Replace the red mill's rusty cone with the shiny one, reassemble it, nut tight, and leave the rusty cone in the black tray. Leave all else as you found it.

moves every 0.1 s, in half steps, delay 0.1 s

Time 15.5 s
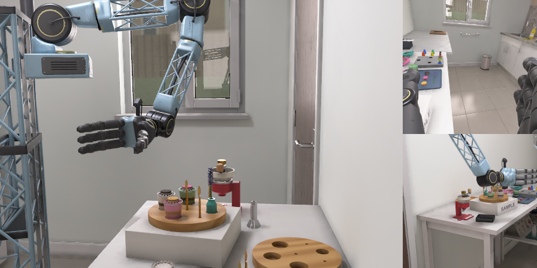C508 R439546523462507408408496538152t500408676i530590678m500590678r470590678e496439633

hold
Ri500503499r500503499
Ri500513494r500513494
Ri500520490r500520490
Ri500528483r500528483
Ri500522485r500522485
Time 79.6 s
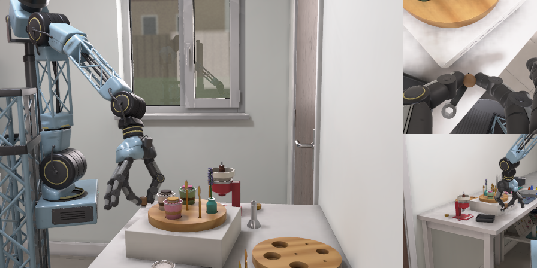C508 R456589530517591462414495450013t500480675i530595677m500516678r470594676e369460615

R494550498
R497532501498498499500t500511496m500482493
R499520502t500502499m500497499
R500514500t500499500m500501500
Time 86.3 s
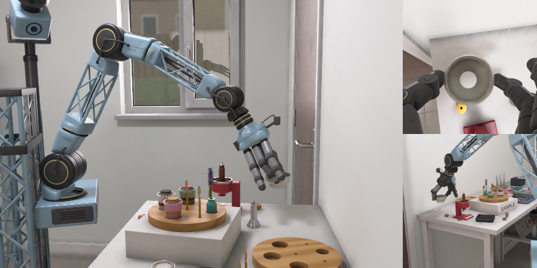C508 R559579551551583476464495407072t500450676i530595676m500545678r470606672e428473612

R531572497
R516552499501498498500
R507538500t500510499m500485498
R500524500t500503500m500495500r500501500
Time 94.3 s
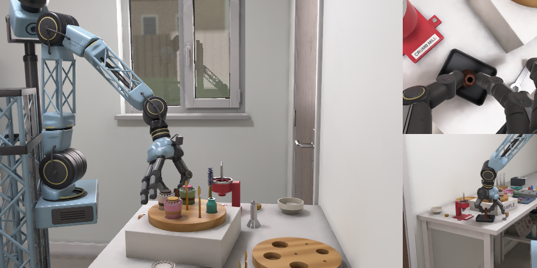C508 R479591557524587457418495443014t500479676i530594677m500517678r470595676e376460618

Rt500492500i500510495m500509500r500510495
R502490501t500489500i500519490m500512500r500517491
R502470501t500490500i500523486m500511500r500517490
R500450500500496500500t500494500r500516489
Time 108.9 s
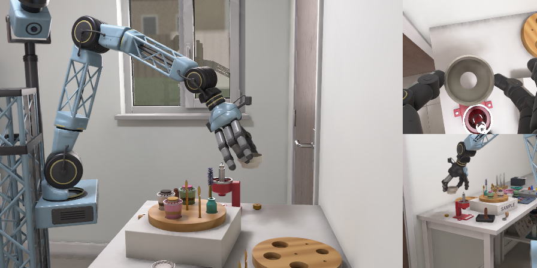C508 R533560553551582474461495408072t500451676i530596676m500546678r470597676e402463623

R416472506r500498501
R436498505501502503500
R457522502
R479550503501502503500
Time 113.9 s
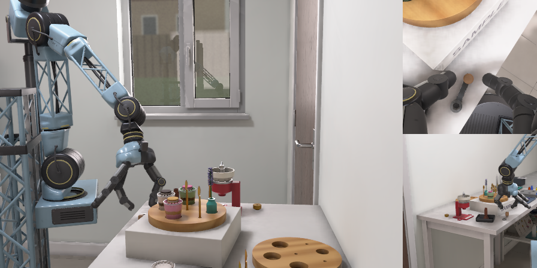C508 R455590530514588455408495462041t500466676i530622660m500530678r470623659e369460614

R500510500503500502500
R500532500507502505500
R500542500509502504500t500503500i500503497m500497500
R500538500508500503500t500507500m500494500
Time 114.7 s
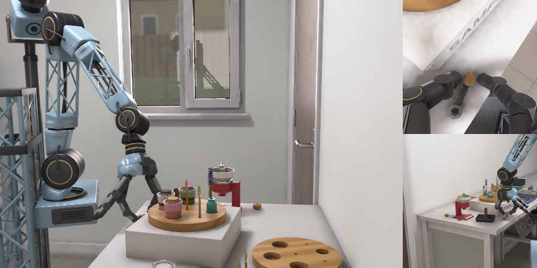C508 R455600530511591461408495462020t500477676i530621660m500520678r470623659e381460614

Rt500511496i500499500m500484494r500497502
Rt500516493i500495504m500474488r500494505
Rt500518492i500492506m500473487r500492506
Rt500518492i500492506m500473487r500494505
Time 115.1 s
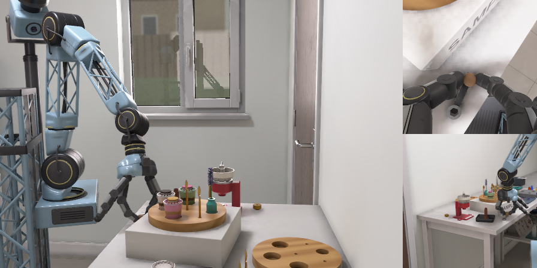C508 R455600530511591461408495462013t500480675i530619662m500517677r470616665e382460614

Ri500492506r500496503
R500490500i500492505r500498501
R502472501500496500500t500518493i500492505r500498501
R504448501500492500500i500492505
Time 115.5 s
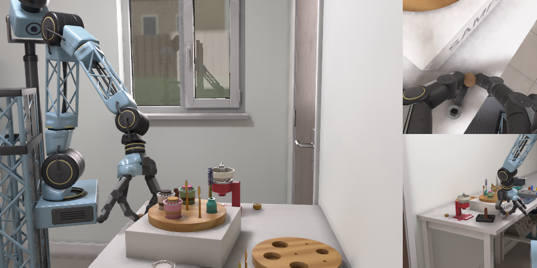C508 R455599530511591461408495462013t500480675i530609669m500517677r470609669e381460614

R507426500500486500500i500492505r500496503
R513410502500480500500i500492504r500495503
R522400503500476500500
R534398504500476500500r500501499
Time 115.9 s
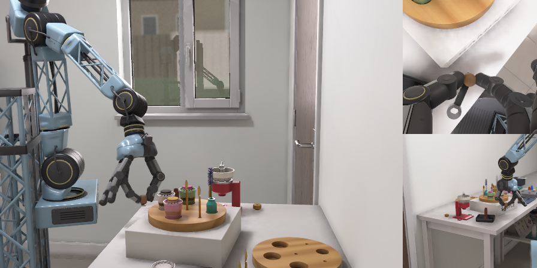C508 R457583530515591462413495452013t500480675i530599675m500517677r470604673e367460613

R545402504500476500500i500496501
R558410508500476500500e496500502
R569418509500476500500
R580428511500476500500
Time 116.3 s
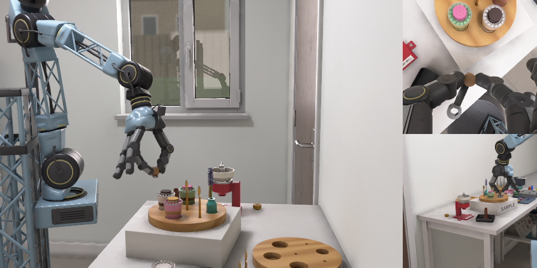C508 R467563532521591465422494438013t500480675i530594676m500517677r470603674e359461612

R587440514501476498500
R594450516501476498500
R600460517500476500500
R602472517500476500500
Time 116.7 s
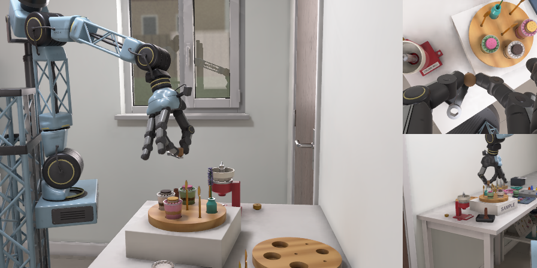C508 R485551534527591470434495425013t500480675i530594676m500517677r470603673e369460613

R605484521501476498500
R603494522499476497500
R605506523499476497500
R600520524499476497500
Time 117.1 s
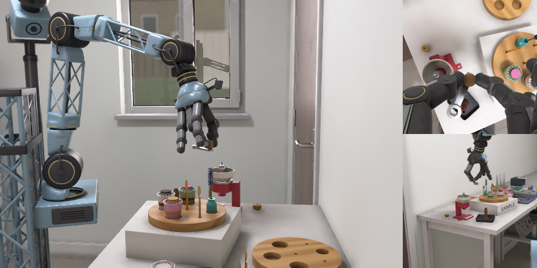C508 R507548539531592475448494415013t500480675i530594676m500517677r470603673e387461617

R589534522501478498500
R568542517501480498500
R543546512499484497500
R520536506499490497500
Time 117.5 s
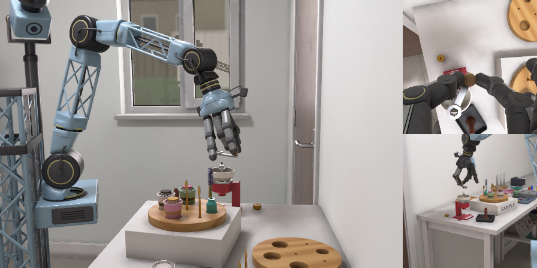C508 R524555543535592480461495408013t500480675i530594676m500517677r470603673e405464619

hold
R498504499
R498500499
hold
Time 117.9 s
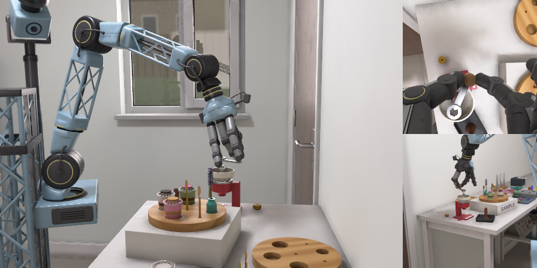C508 R526559544536591481464495407013t500480675i530594676m500517677r470603673e408465619

R497504501496500495500
R491510506487498487500
R488512507486496485500
R494512505
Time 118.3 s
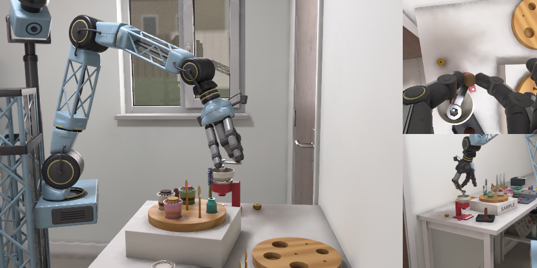C508 R525560545543587476465492407013t500480675i530594676m500517677r470603673e402463619

R501510498
R505506496
R503504495502500501500
R505510496505500506500
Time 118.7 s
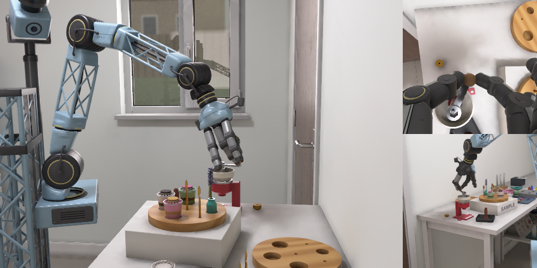C508 R525562544543587476465491407013t500480675i530594676m500517677r470603673e403463619

R504514498508500510500
R503516499509500511500
R501512498509500508500
hold
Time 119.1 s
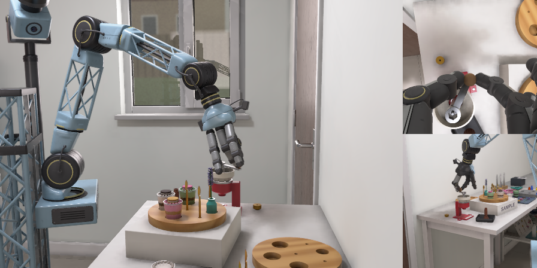C508 R526564544537591481465494406013t500480675i530594676m500517677r470603673e408465619

hold
hold
hold
R501500498
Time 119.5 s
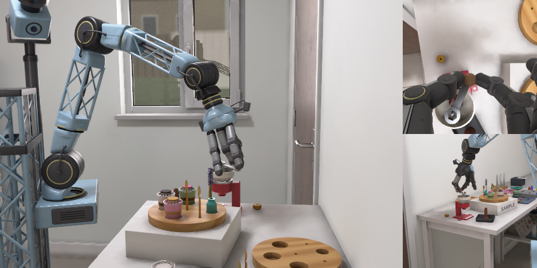C508 R526565544536591482466495406013t500480675i530594676m500517677r470603673e410465618

R502500497
R502500497499498494500
R500500500497498491500
R496500502495498487500
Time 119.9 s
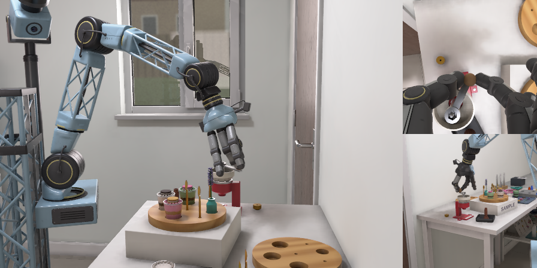C508 R526565543538591482466496406013t500480675i530594676m500517677r470603673e410465618

R496502502494498484500
R494502501494498481500
R494500501494498481500
R496500502495498487500
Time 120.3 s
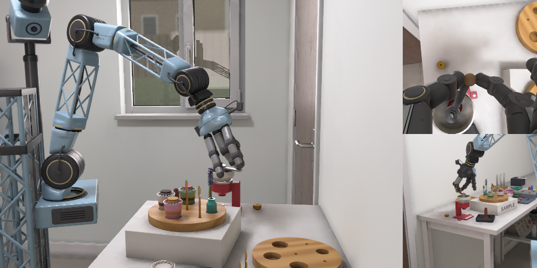C508 R526565544549585479467495406013t500480675i530594676m500517677r470603673e403463617

hold
hold
hold
R501506498507500507500t500509497m500486495r500503499
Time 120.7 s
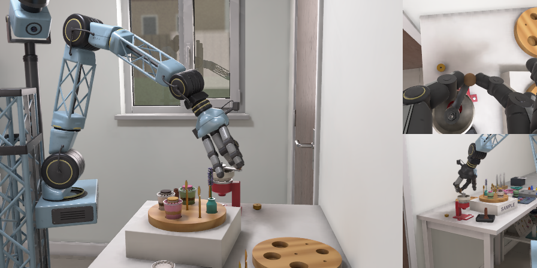C508 R525565544552582478468495406013t500480675i530594676m500517677r470603673e400463617

R504510498513500513500t500501500m500499500r500501500
R505508496509500511500t500499500m500501500
R501502498
Rt500499499m500500499
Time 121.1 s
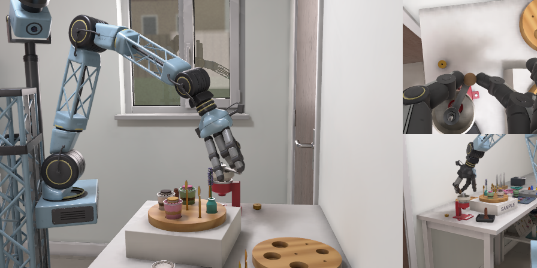C508 R526566544547587483467499405017t500479676i530594676m500519678r470603673e405464617

Rt500499499i500502499m500501499r500502499
Rt500495500i500506498m500505500r500505497
R499490502t500490500i500518491m500510500r500509494
R500472500t500488501i500520489m500512501r500515489
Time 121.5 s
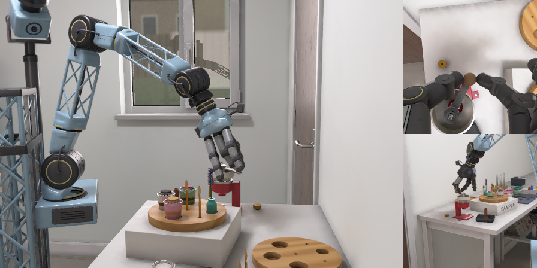C508 R526566544547587483468499405022t500476675i530598674m500522677r470606672e405464617

R503452502501496503500t500491500i500518488r500510492
R510436510503488507500i500513490m500504500r500507495
R524430519504478512500t500498500i500509492r500505496
R539432532505472518500i500506495
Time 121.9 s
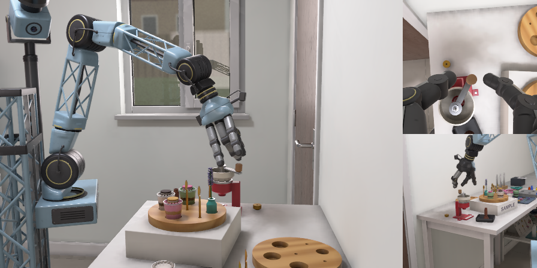C508 R527556545545588486473499404042t500466676i530620661m500532678r470614666e403463617

R549450541505470518500r500505496
R550480544503472517500r500505496
R544518538503472517500i500501499r500505496
R541556535502468518500r500505496
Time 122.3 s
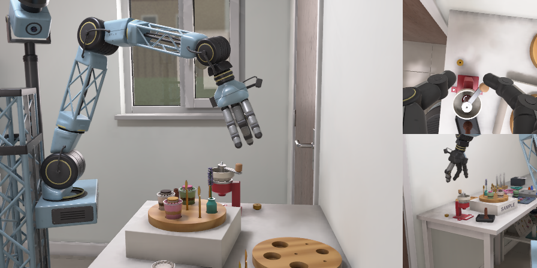C508 R536548553535593496492498400042t500466676i530624657m500532678r470619662e412466616

R536584529501466520500r500505495
R525598520498464521500e583538496
R518606512498462521500r500504496
R515608510497462522500r500503497
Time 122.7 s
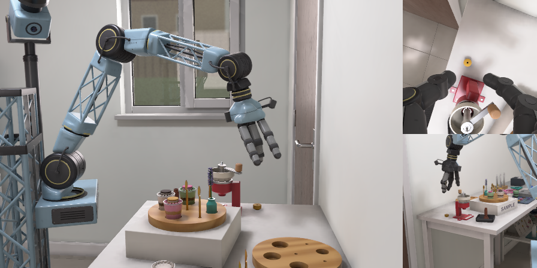C508 R542565558521598503517499402042t500466676i530625657m500532678r470620661e428473615

R510606507495464521500r500503497
R507602505494466520500
R502588504493470517500r500503497
R502568501494476513500r500503497
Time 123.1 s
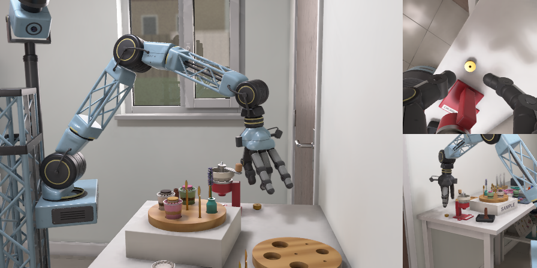C508 R544587560505600503542501409042t500466676i530625657m500532678r470618662e443482614

R502544501494484508500r500503497
R502520501r500503497
hold
R497500501500500500500r500505496
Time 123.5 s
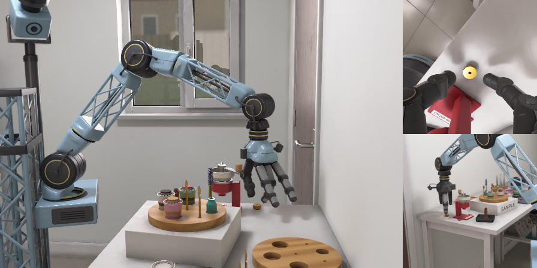C508 R544595560500600500551500414042t500466676i530625657m500532678r470616665e450486614

R498500499r500506495
R500500500
R500506500r500505496
R500522500r500505496
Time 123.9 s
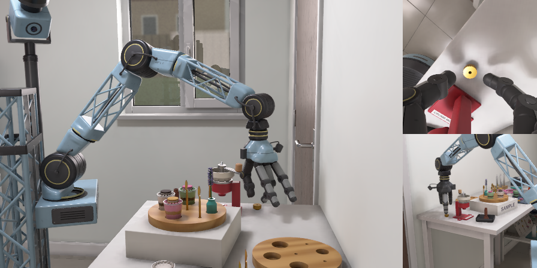C508 R544595560500600500551500414042t500466676i530625657m500532678r470619662e450486614

R499532497t500503500m500497500r500506495
R499528497t500506500m500494500
R498518499t500509500m500491500
R500514500t500511500m500489500
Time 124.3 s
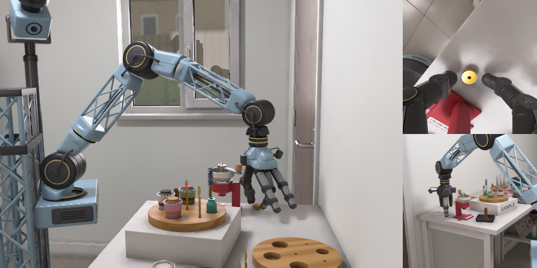C508 R544600559499600500551501414035t500469676i530625657m500528678r470624658e451488613

R500510500t500501500i500500501m500498500
R500506500t500505499i500497503m500493498r500498502
Rt500508497i500493506m500488495r500494505
Rt500512496i500490508m500483494r500492507
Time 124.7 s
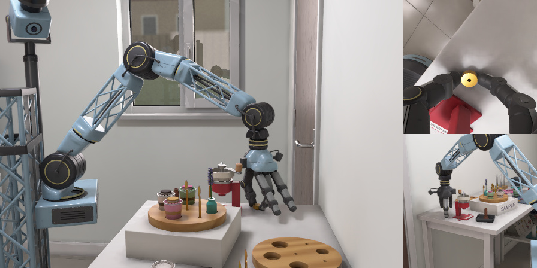C508 R544602559500600500551500414023t500475675i530623659m500521677r470624658e452488613

Ri500491507r500492506
Ri500495504r500492506
Ri500498502r500492506
R500492500500496500500r500492505
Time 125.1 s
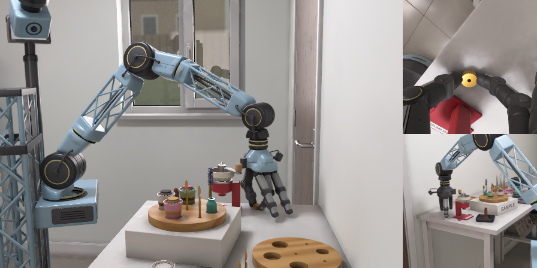C508 R544602560500600500551501414020t500476675i530609669m500520677r470614666e452488613

R500474500500488500500i500499501r500492505
R498448499498472499500i500498501r500493504
R497424501499446497500r500493504
R497408501501422498500
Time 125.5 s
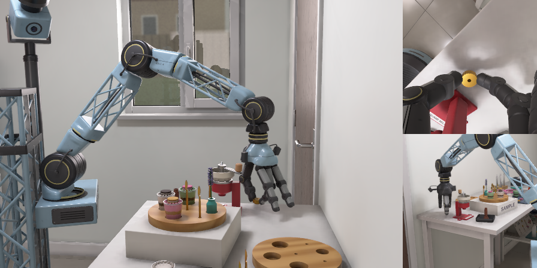C508 R544595559500600500562500422020t500476675i530606671m500520677r470605672e450487613

R497398498500410500500i500503498r500495503
R496396499500406500500
R493394500500406500500
R488396497500406500500
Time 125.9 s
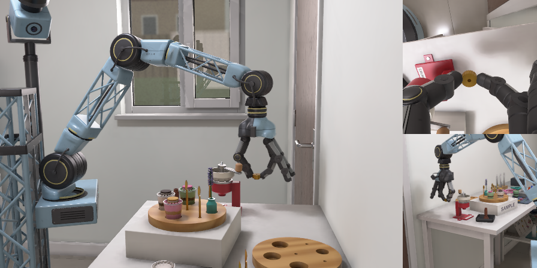C508 R543575559500600500597500474020t500476675i530604673m500520677r470599675e442481608

R488398497500408500500
R485402497500410500500
R483410496500416500500
R479416495500422500500e478490497
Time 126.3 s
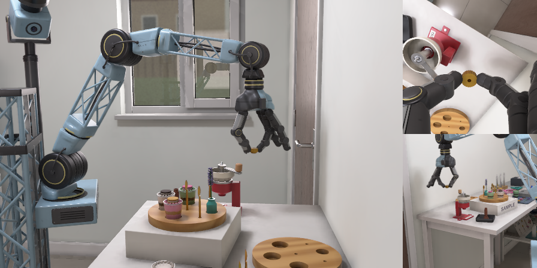C508 R540554559500600500592500538020t500476675i530604673m500520677r470599675e434477605

R475420495500424500500e477488501
R471422497500424500500e477488506
R462430491500426500500e473484508
R451444491500428500500e463482511
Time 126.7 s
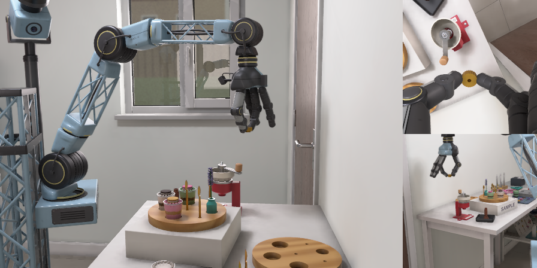C508 R534538558500600500559500581020t500476675i530604673m500520677r470599675e429474604

R442468489500428500500e453478509
R439504487500430500500e449476511
R443536488500428500500e455480513
R454562493500426500500e464486510
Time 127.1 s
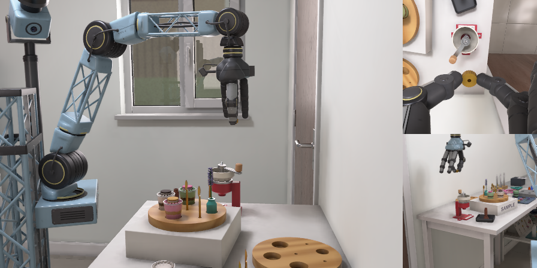C508 R523534555501600500512500599020t500476675i530604673m500520677r470599675e420470607

R466572494498426499500e474490506
R476578496498426499500e484494501
R482580498498426499500e494498501
R489576498500432500500e503500499
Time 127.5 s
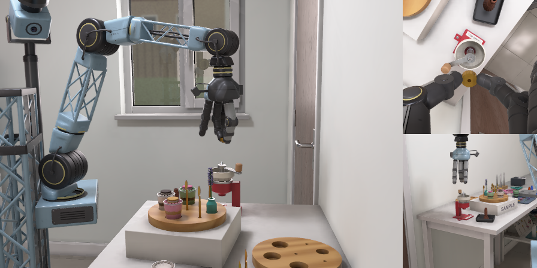C508 R516551554501600500453500588020t500476675i530604673m500520677r470599675e414468608

R494564498500442500500e508502498
R497542501500460500500e506502502
hold
hold
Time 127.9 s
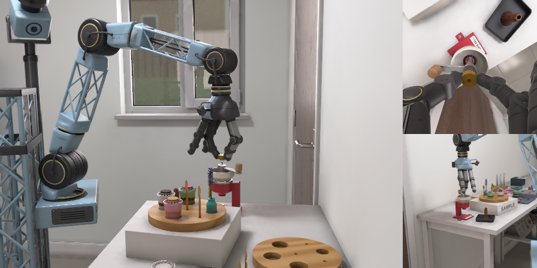C508 R515561554500600500429500571020t500476675i530604673m500520677r470599675e415468608

R500498500
hold
R500502500
R498504499
R498508499
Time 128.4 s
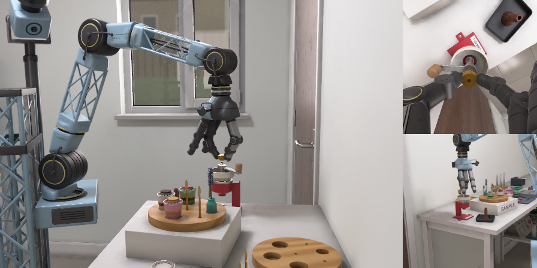C508 R515561554500600500430500571020t500476675i530604673m500520677r470599675e415468608

R498508499
R500508500
R500508500
R500508500
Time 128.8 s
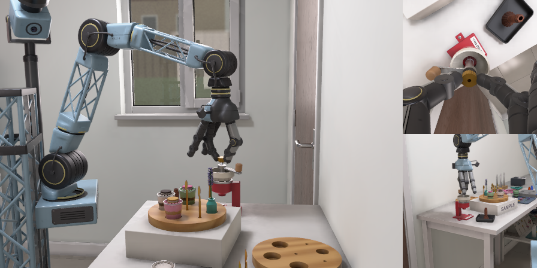C508 R515562554500600500430500571020t500476675i530604673m500520677r470599675e416468608

R500508500
R500510500
R500510500
R500500500
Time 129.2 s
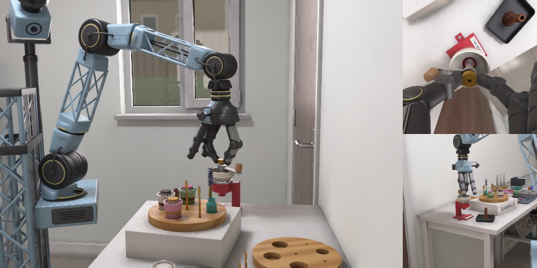C508 R515564554500600500430500571020t500477675i530604673m500520677r470599675e416468608

hold
hold
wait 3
R501500498
R501502498497502501500
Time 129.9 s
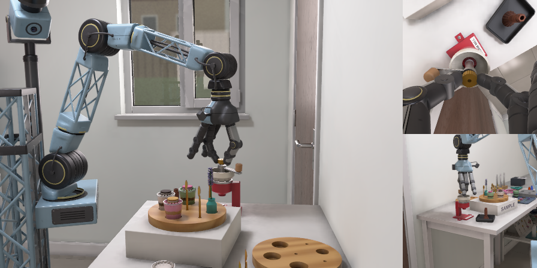C508 R515564554500600500430500571020t500477675i530604673m500520677r470599675e416468608

R501502498497520501500
R501502498500544500500
R501502498500568500500
R501502498500582500500
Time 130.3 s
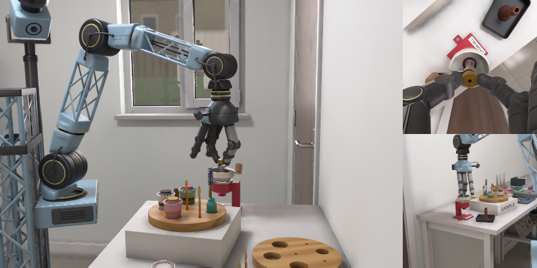C508 R515564554500600500451500587020t500477675i530604673m500521677r470599675e416468609

R501502498499588502500
R502502497502590501500
R502502497502590501500
R502502497499590502500
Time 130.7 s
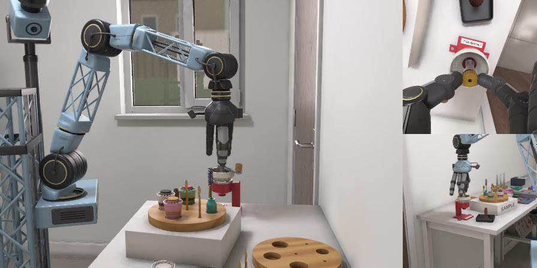C508 R515564554500600500504500600020t500478675i530605673m500521677r470599675e417468610

R501502498499590502500
R502502497499590502500
R501502496500590500500
R502502497500590500500
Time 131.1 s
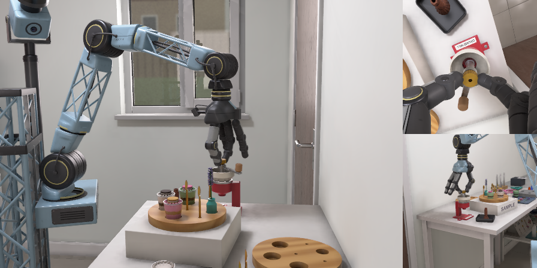C508 R515564554499600500562500578020t500478675i530605672m500521677r470599675e419469612

R501502496500592500500e514504519
R501502496501592503500t500508498m500483494
R499502497501594503500
R501502496500594500500
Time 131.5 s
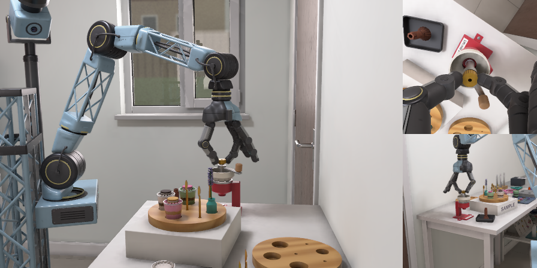C508 R515564554499600501597500525020t500477675i530605672m500521677r470599675e421469616

R499502497499594502500
R499502497499594502500
R501502496500594500500
R499502497500592500500
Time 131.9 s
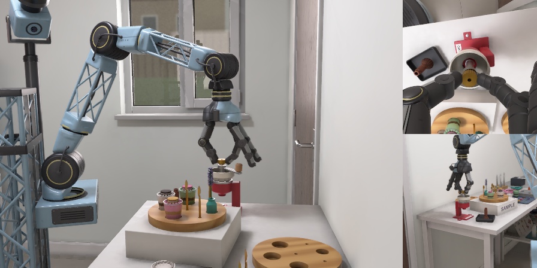C508 R515564554500600500591500460020t500477675i530605672m500520677r470599675e423470619

R499502497502594501500
R499502497502594501500e517508524
R499502497499594502500
R499502497499594502500
